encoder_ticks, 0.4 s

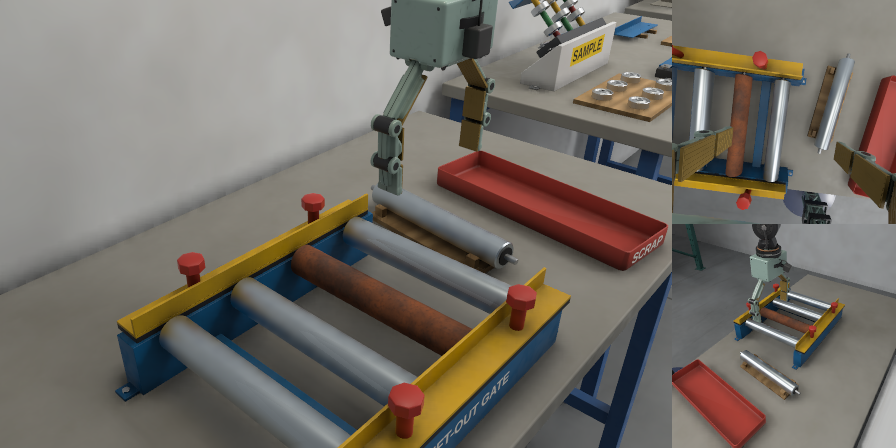R joints -26 34 107 0 39 26, 685 321 219, 0 0 -100, 0 -100 0, 176. Torso joints 151. Base. Camera 224 1004 611, 59 -62 -51, -73 -69 -1
1751,2432,3268,2048,2492,2345,176,151,0,0,2048

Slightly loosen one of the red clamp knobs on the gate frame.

1705,2401,3336,2050,2455,2385,137,151,0,0,2048
